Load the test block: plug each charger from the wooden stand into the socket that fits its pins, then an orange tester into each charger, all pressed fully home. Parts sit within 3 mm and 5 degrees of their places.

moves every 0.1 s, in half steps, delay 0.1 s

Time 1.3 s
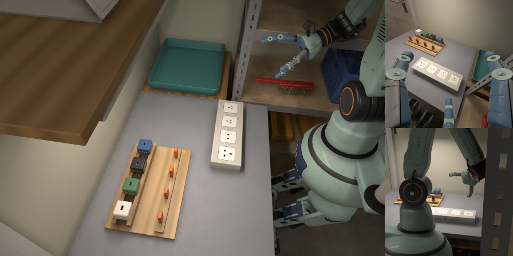C550 R575628426413546481497534594142t500418647i571541647m429541647e615529388

hold
B500502500
B499506501
B499513502
B498519503
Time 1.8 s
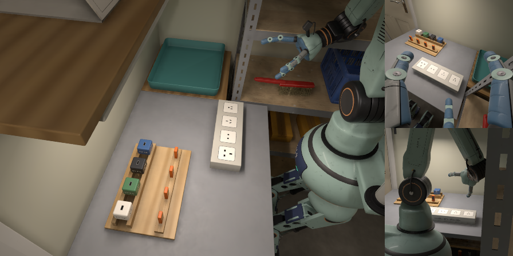C550 R574628424413546480497534594142t500418647i571541647m429541647e615529385

B498525504
B497529504
B497532504
B497533505
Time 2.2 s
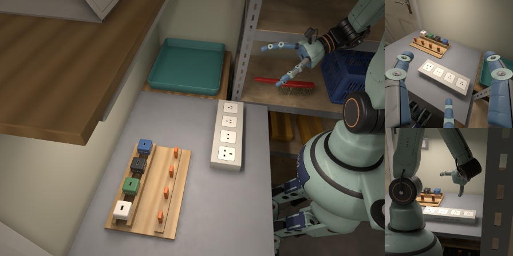C550 R572628410414546479496534594142t500418647i571541647m429541647e613529373

B497533505
B497533505
B497531505
B497528504
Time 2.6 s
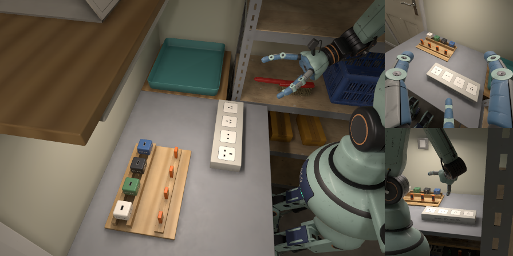C550 R570628397414546478494534594142t500418647i571541647m429541647e612529361

B498524503
B498518503
B499512502
B499506501
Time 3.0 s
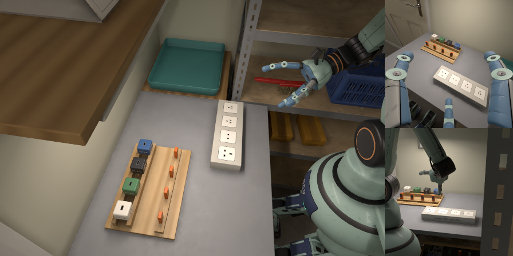C550 R569628386414546477493534594142t500418647i571541647m429541647e611529350

hold
hold
hold
hold
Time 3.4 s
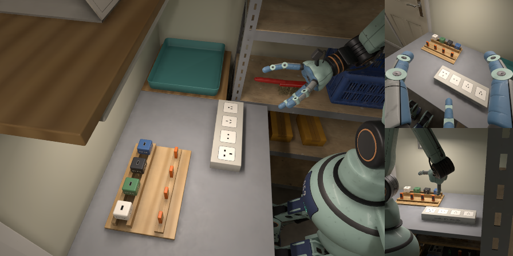C550 R569628386414546477493534594142t500418647i571541647m429541647e611529349

R496500498500498500500t500501500i499500500m501500500
R482506497501486497500t500512500i490494500m510494500
R459512494501472495500
R431518490503452489500t500510499i491495499m509495499
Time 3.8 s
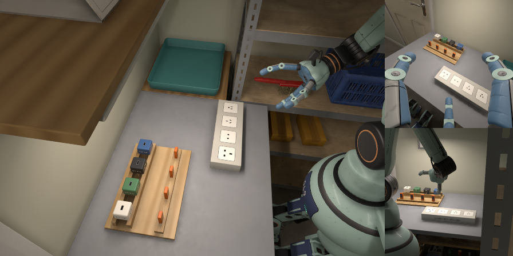C550 R566629385417547471487534593133t500426647i564537647m436537647e610529350

R409522485506438487500t500507499i491495499m509495499
R397524481511432484500t500506500i490494500m510495500
R390524478519430481500t500505500i490494500m510494500
R387524475527432483500t500506500i489494500m511494500
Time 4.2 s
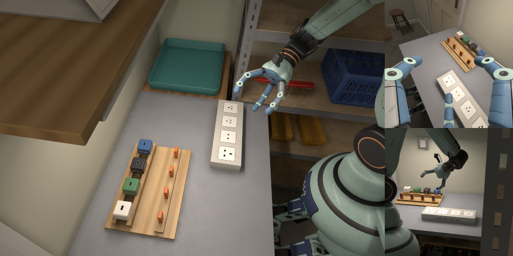C550 R547634380445559441449532580108t500436647i553530647m447531647e602533360

R383524473530436484500t500507500i490494500m510494500
R377526471536440485500t500508500i490494500m510494500
R376526470539446488500t500509500i490494500m510494500
R377526467544454492500t500509500i496498500m504497500
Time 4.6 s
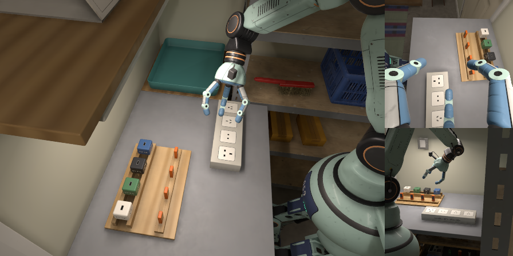C550 R522641374484578440419524554083t500444646i540523647m460524647e585540362

R380528468544460495500t500509500i496498500m504498500
R380530468544464499500t500507500i499500500m501500500
R381534469542470503500t500508499i487493497m513493497
R384536470538476505500t500504500i499499500m501499500
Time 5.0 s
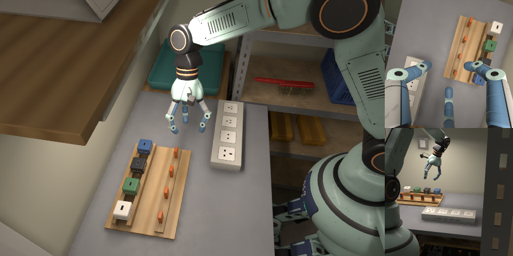C550 R493649367503595469406513531065t500456646i534520646m466520646e564551356

R386540471537478508500t500508499i492495498m508495498
R389546471534482510500t500501500i505503501m495503501
R399552472527486509500
R423556481521490508500t500498501i505503501m495503501
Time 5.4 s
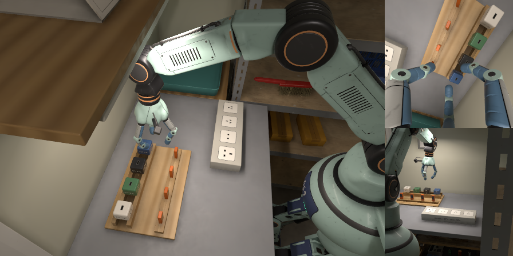C550 R469659361501600493402502518061t500460646i533519646m467519646e549565349

R449556489515494505500
R472546496
R490534499503500501500
R499516503
